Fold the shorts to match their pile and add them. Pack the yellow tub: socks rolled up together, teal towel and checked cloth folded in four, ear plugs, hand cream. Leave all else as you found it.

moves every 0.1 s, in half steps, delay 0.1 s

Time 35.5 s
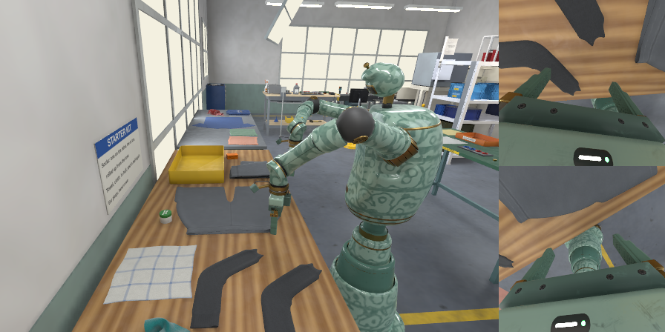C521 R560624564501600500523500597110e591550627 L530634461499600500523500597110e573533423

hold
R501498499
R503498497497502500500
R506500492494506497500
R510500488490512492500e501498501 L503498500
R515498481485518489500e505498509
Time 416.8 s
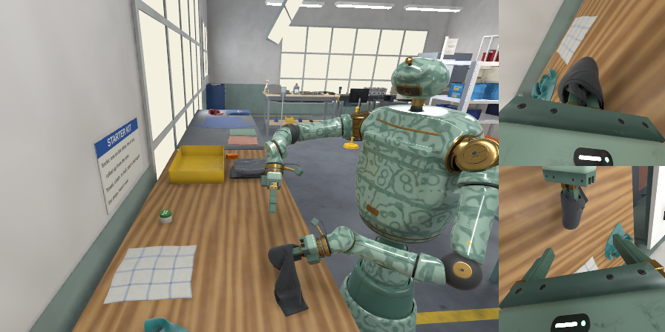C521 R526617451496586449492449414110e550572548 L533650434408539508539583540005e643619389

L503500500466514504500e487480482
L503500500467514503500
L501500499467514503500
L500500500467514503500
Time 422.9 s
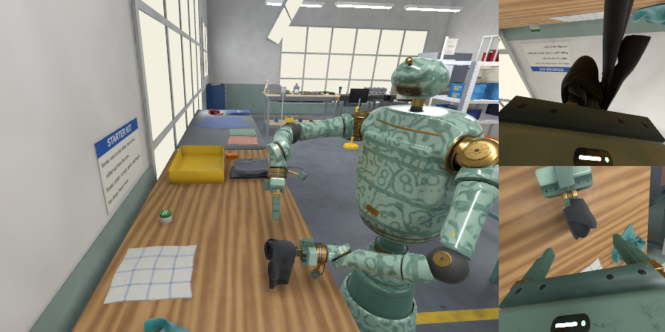C521 R528620447497593464492464407110e550568538 L529644438400497509492471405005e633615390

R508520488523500498500 L502500517
R505522487521500500500 L502498514
R505530487520500498500 L502498514499500501500
R503538489518500499500 L501498513
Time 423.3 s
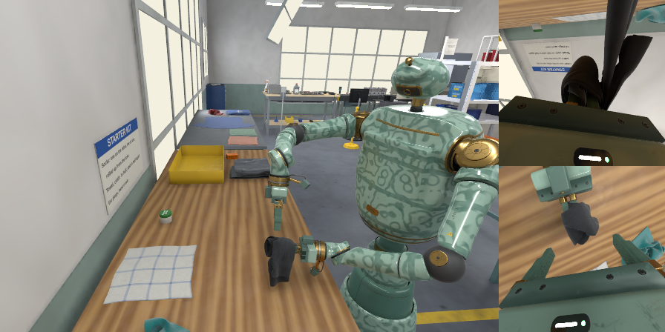C521 R530625444498598479492479403110e551566526 L529644441400497509492471405005e633616392

R503542492518500499500 L499500511
R502542493516500499500 L500498508
R503542494510500499500 L501498504
R502540496
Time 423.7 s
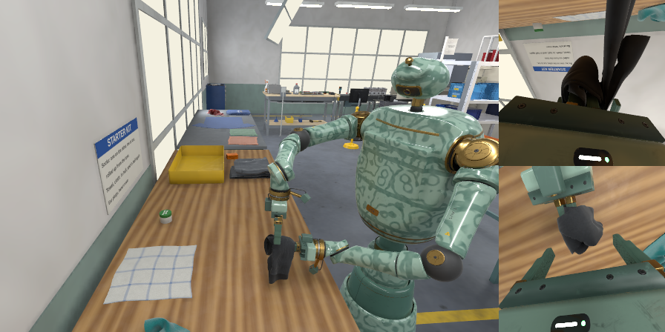C521 R530634442500600492492492401110e555569515 L529644444400497509492471405005e632617394

R500536497
R500534497
R500534497
R501534499
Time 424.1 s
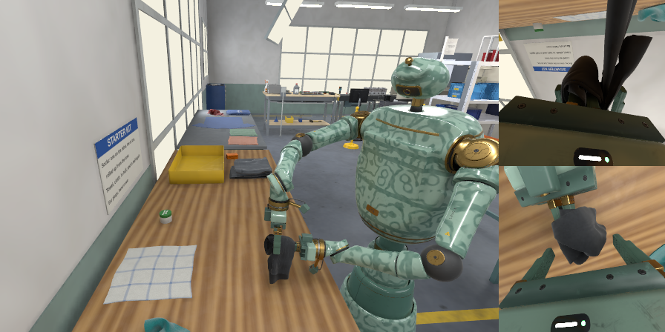C521 R530642441500600493492493401110e557574512 L529644444400497509492471405005e632617394

R500532500
R500528500
R500516500
hold
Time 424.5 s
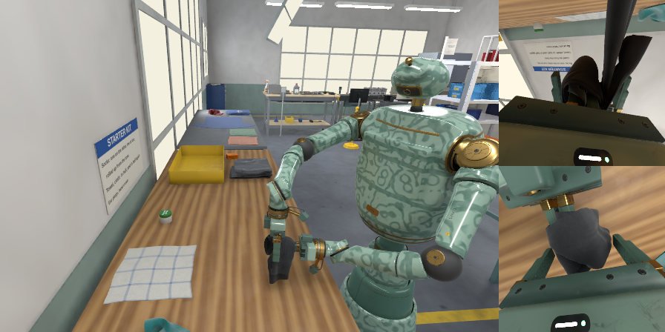C521 R530649441500600493492493401110e559578510 L529644444400497509492471405005e632617394

hold
hold
R500502503500500500487
R498506504500500500472
R497506506
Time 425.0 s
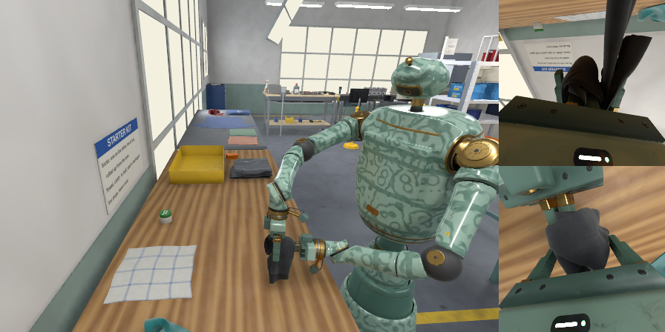C521 R530649441499600493492493401083e559578510 L529644444400497509492471405005e632617394

R498504504
R500502503
hold
hold
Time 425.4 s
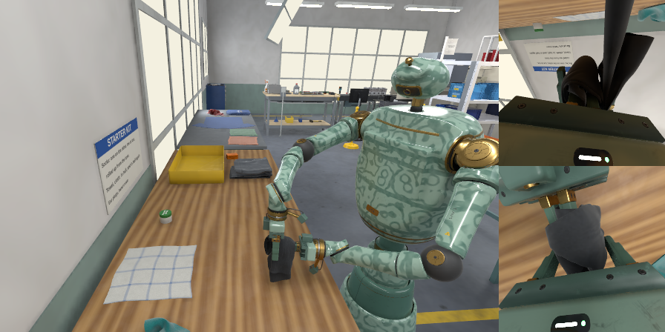C521 R529651442499600493492493401082e559579511 L529644444400497509492471405005e632617394

R501500501500500500484
hold
hold
R500498500
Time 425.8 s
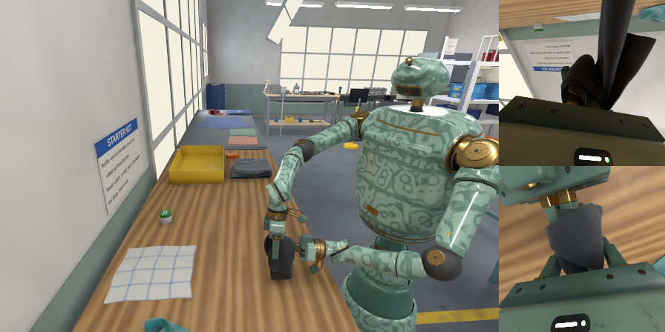C521 R530651442500600493492493401066e559579511 L529644444400497509492471405005e632617394

R500498500500500500490
R500498500500500500490
R501498499500500500494
hold
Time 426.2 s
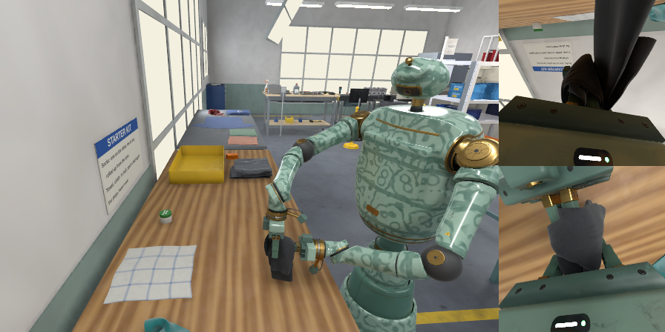C521 R529651443500600493492493401052e559579511 L528644443400496508493471405005e632617394

hold
hold
hold
hold
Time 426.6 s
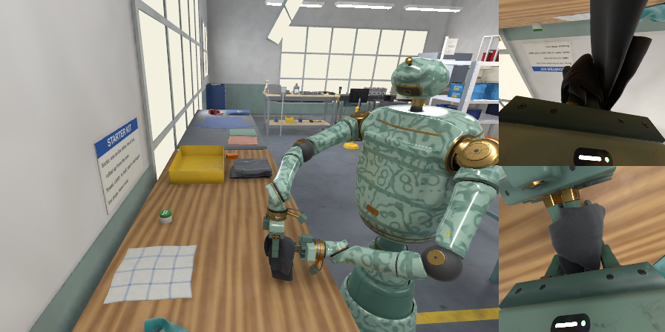C521 R529651443500600493492493401052e559579511 L528644443400496509493471405005e632617393

hold
hold
hold
hold
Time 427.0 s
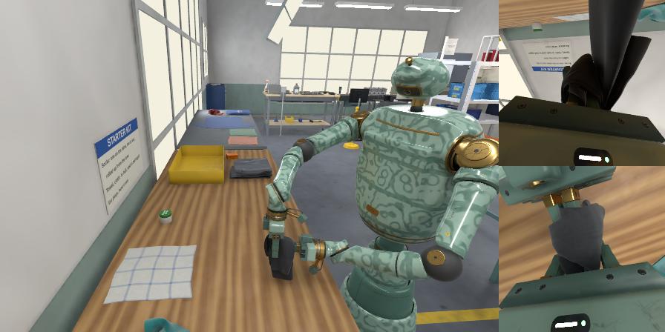C521 R529651443500600493492493401052e559579511 L528644443400496509493471405005e632617393

hold
hold
hold
hold
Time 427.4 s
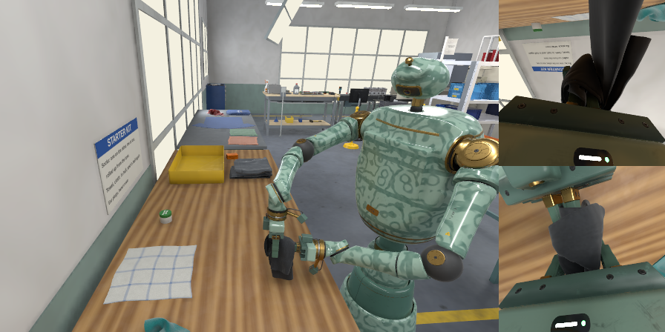C521 R529651443500600493492493401052e559579511 L528644443400496509493471405005e632617393

hold
hold
hold
R503496503
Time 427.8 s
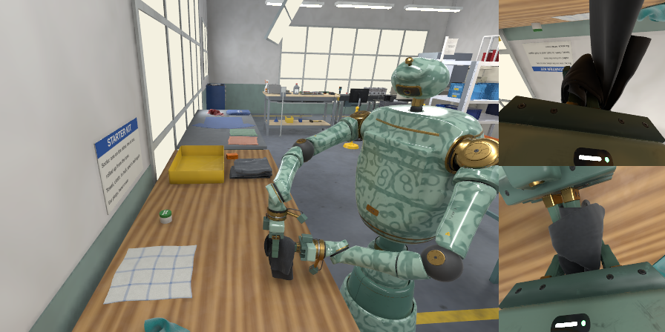C521 R529651443500600493492493401052e559579511 L528644443400496509493471405005e632617393

R504496510 L503500506499502499515
R502498509 L503500506499500499505
hold
hold
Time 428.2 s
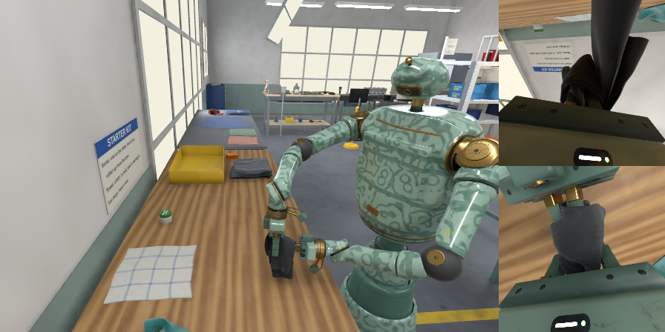C521 R530651444500600492492492401052e558579513 L529644444400497509493471405008e632617394

L501500499
hold
hold
hold
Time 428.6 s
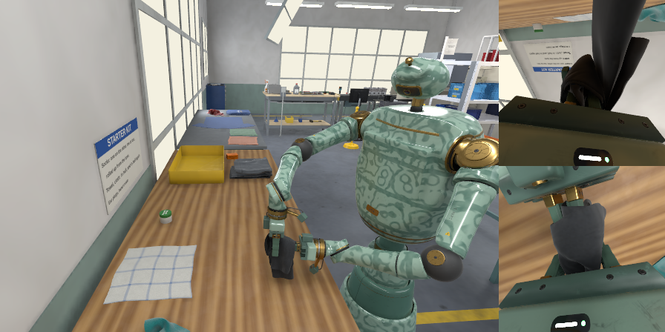C521 R530651444500600493492493401052e558579513 L529644444400497509492470405008e632617394

L503500500
L507500499
L510500499
L513500499
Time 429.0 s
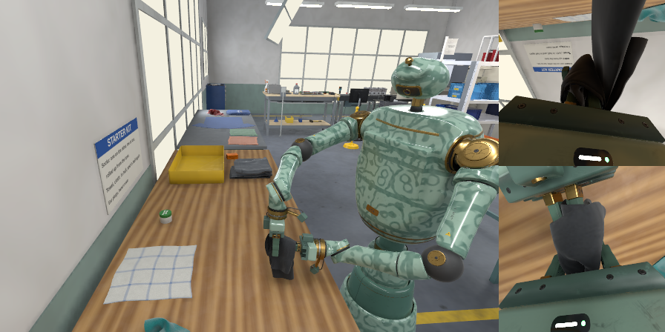C521 R530651444500600493492493401051e558579513 L530644443400497509492470405008e633617393

L513498499
L513498499
L513500499
L513500499
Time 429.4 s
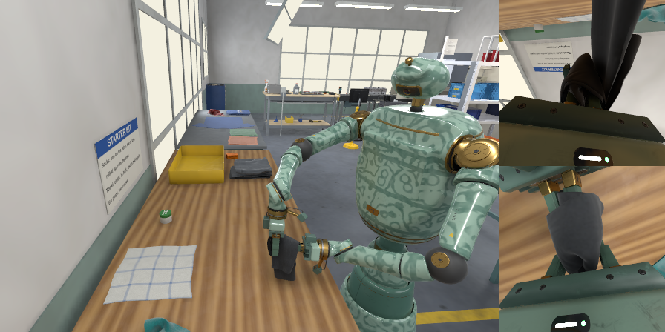C521 R530651444500600493492493401051e558579513 L532644443400497509492470405009e634617392

L513498499
L511498501
L510498499
hold
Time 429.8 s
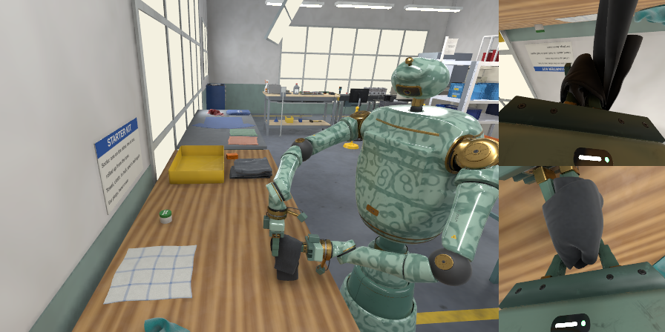C521 R530651444500600493492493401050e558579513 L535644443400497509492470405009e636618391

L503500500
hold
L500498500
hold
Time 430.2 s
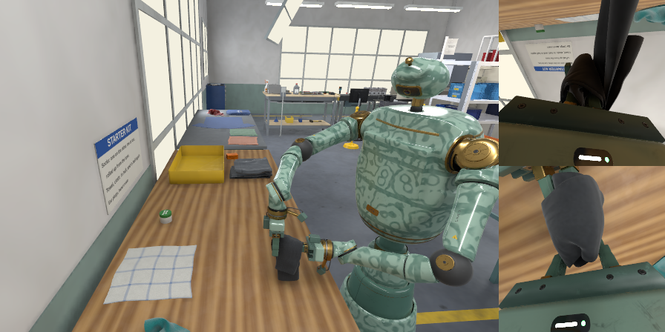C521 R530651444500600493492493401050e558579513 L535644443400497509492470405009e637618391

hold
hold
hold
hold
hold
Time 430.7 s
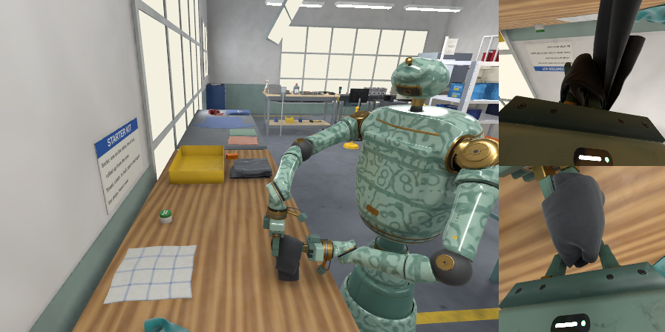C521 R530651444500600493492493401050e558579513 L535644443400497509492470405009e637618391

hold
R503498500500500500503
R507500496500500500497
R510500493
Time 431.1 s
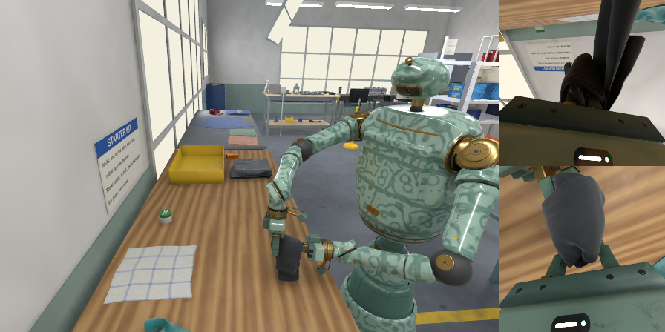C521 R530651444500600493492493401050e558579513 L535644443400497509492470405009e637618391

R509500495
R504498499
hold
R501498501500500500490
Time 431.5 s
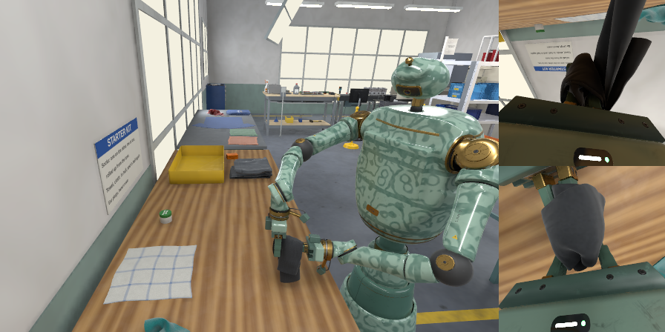C521 R531651443500600493492493401048e558579512 L535644443400497509492470405009e637618391

R501500501500500500490
R501500499500500500495
hold
hold
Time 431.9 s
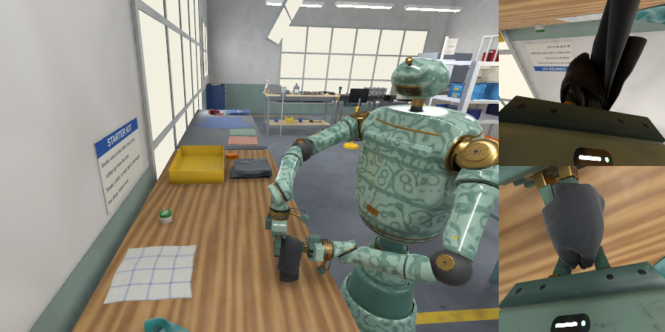C521 R531651443500600493492493401033e558579512 L535644443400497509492470405009e637618391

R501498501500500500490
R501498501500500500490
R501498501500500500493
hold
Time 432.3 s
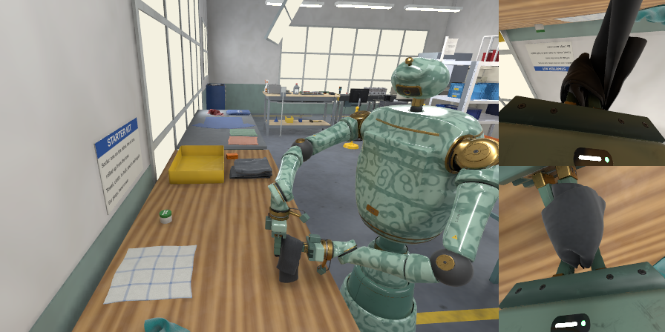C521 R531651443500600493492493401024e558579512 L535644443400497509492470405009e637618391

R503500500500500500491
R503500500500500500491
R504500499500500500494
R504500499500500500494
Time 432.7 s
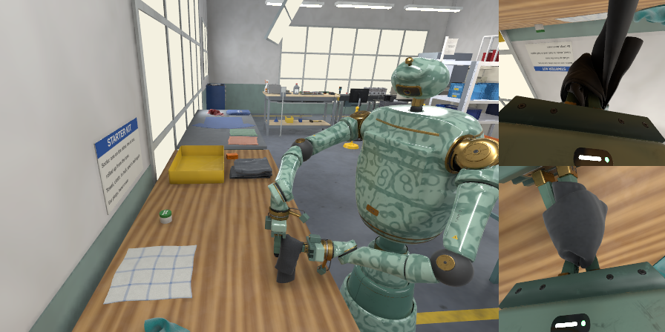C521 R531651443499600493492493401012e558579513 L535644443400497509492470405008e637618391

hold
R504498499
hold
hold
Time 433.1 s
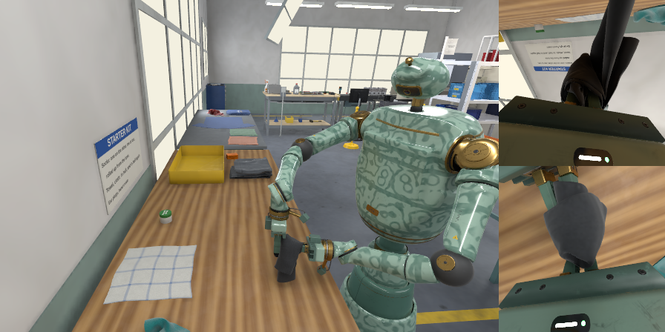C521 R531651443499600493491493401009e558579513 L535644443400497509493470405008e637618391

hold
hold
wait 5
L501498501500500500507
L504498502
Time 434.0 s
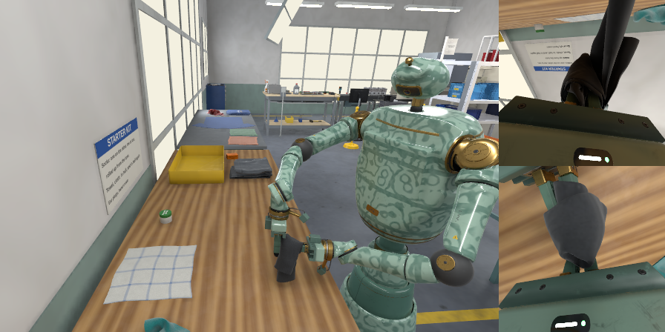C521 R531651443499600493491493401008e558579513 L535644443400497509493470405009e637618391

L504500502
L506498500
L508498500
R500500500 L510498499500500500493
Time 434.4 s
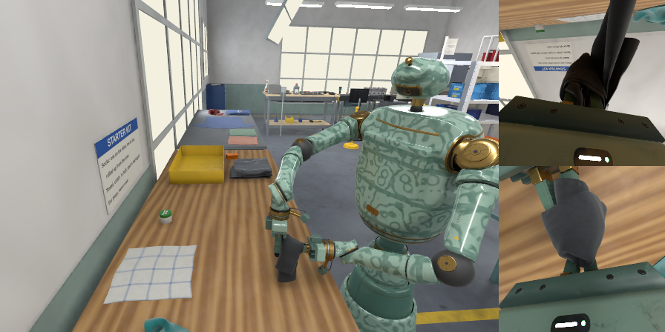C521 R532650443500600493492493401008e558579513 L536644443400497508493470405014e638618390

L511500501500500500497
L513500502500502500506
L514498501
L513500499
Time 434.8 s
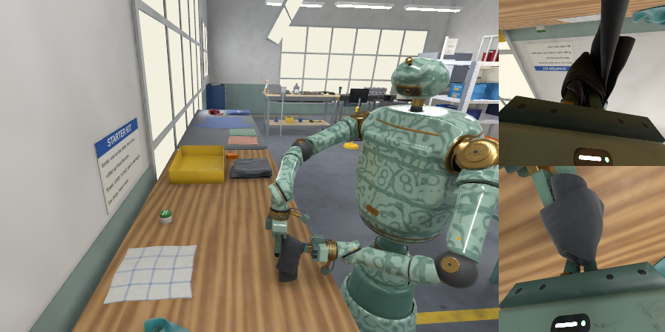C521 R532651443500600493492493401007e558579512 L539644443400497509492470405012e639618389

hold
hold
L503498500
hold
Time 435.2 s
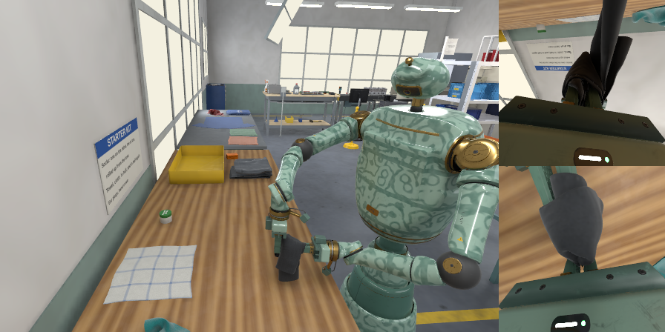C521 R531651443500600493492493401007e558579512 L540644442400497509492470405012e640618389

hold
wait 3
L508500500
L513500499
L516500499
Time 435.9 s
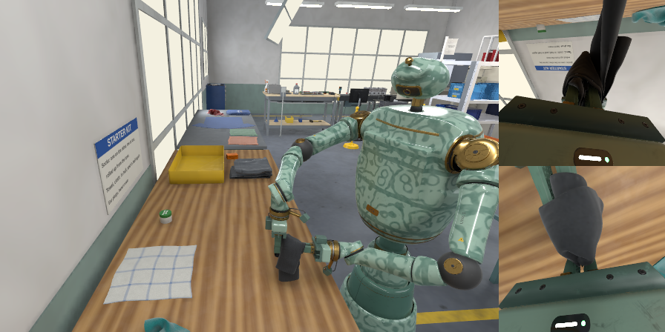C521 R531651443499600493492493401007e558579512 L541644442400497509492470405012e641618388

L518498499
L518500499
L518500499
L520500498
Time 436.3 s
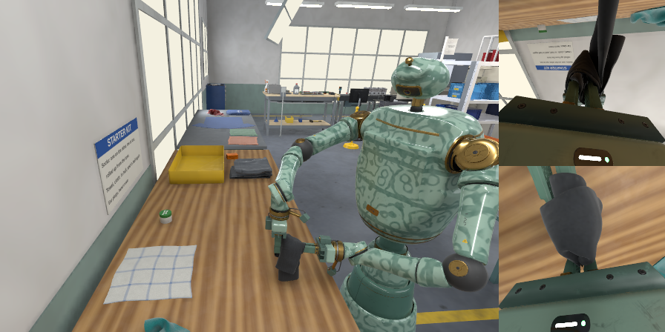C521 R531651443499600493492493401007e558579512 L544644442400497509492470405012e643618387

L521500497
L523498498
L523498498
L524500500
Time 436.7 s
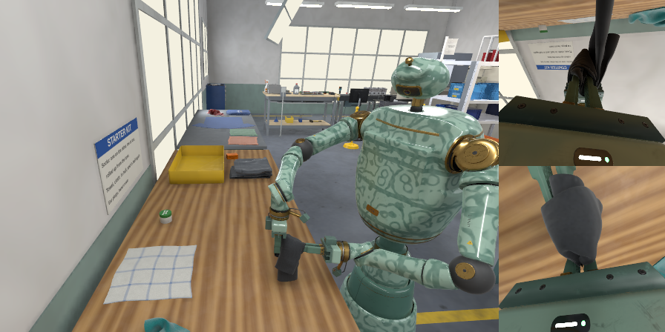C521 R531651443499600493492493401007e558579512 L549644441400497509492470405012e646618386

L526500498
L527500497
L528500498
L528500498
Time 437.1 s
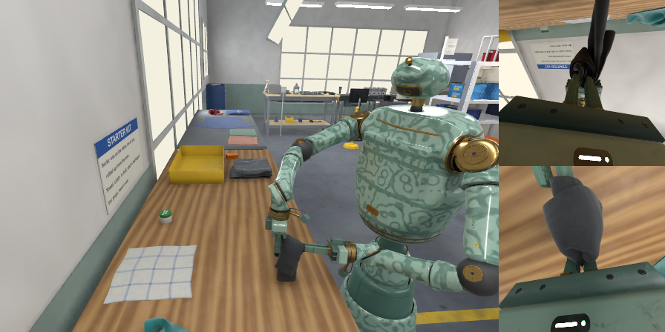C521 R531651443499600493492493401007e558579512 L554645441400497509492470405012e650618384

L530500497
L530500497
L530500497
L518500499
